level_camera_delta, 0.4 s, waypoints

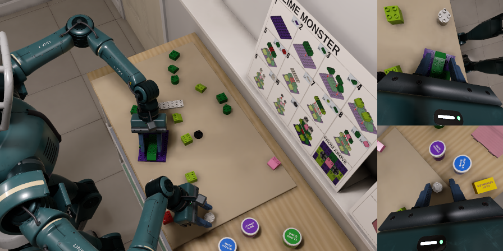R 14 1162 458, 60 80 -4, -6 -1 -100, 44. L -167 1177 705, -1 90 -43, -100 -1 1, 44. Base. Camera 1242, -3 83 56, 100 4 0

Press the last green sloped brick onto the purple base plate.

R500499500 L513495587500437500500 B500501500
